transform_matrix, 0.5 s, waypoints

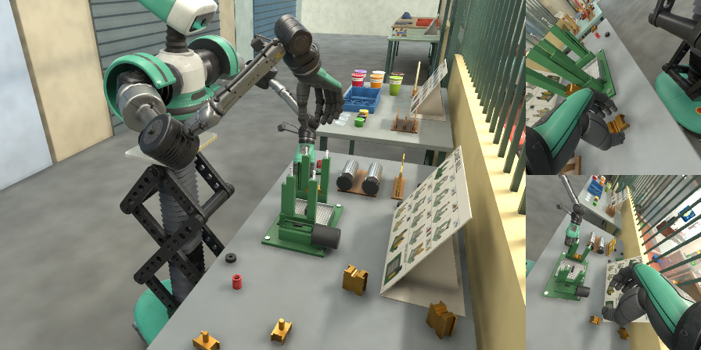R 505 -224 420, -1 0 -100, 34 94 0, 42, tips 15 18 124, 21 75 125, 4 76 126, -12 76 121, -28 78 109. L 360 207 37, 0 1 -100, -12 99 1, 42, tips 15 -18 124, 21 -75 126, 4 -75 125, -12 -76 122, -28 -78 109. Base. Camera 708 -1060 706, -32 84 -44, 93 36 -1
right matrix: -0.942 0.335 -0.005 0.505 0.335 0.942 0.002 -0.224 0.006 0.000 -1.000 0.420; gripper: 0.042; thumb: 0.015 0.018 0.124; index: 0.021 0.075 0.125; middle: 0.004 0.076 0.126; ring: -0.012 0.076 0.121; little: -0.028 0.078 0.109
left matrix: -0.993 -0.122 -0.001 0.360 -0.122 0.993 0.007 0.207 0.001 0.007 -1.000 0.037; gripper: 0.042; thumb: 0.015 -0.018 0.124; index: 0.021 -0.075 0.126; middle: 0.004 -0.075 0.125; ring: -0.012 -0.076 0.122; little: -0.028 -0.078 0.109
base: 0.000 0.000 0.000

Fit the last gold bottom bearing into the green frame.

right matrix: -0.942 0.335 -0.004 0.505 0.335 0.942 0.001 -0.224 0.004 0.000 -1.000 0.420; index: 0.021 0.076 0.125; little: -0.027 0.078 0.109
left matrix: -0.993 -0.122 0.001 0.360 -0.122 0.993 0.008 0.207 -0.002 0.007 -1.000 0.020; gripper: 0.041; thumb: 0.015 -0.020 0.124; index: 0.021 -0.072 0.125; middle: 0.004 -0.074 0.125; ring: -0.012 -0.074 0.122; little: -0.028 -0.077 0.109
